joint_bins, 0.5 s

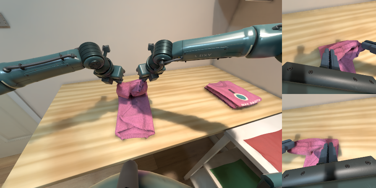R joints 118 30 -114 102 -102 53 -120, 564 -67 942, 60 20 -78, 33 -94 1, 3. L joints 95 34 -86 104 66 -71 53, 556 62 941, 59 -23 -77, -36 -93 1, 3. Torso joints 264. Base. Camera 112 -8 1204, 78 -7 -62, -9 -100 0

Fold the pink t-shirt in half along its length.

129 129 128 130 127 128 129 13 128 128 128 130 128 127 129 0 128 130 128 128
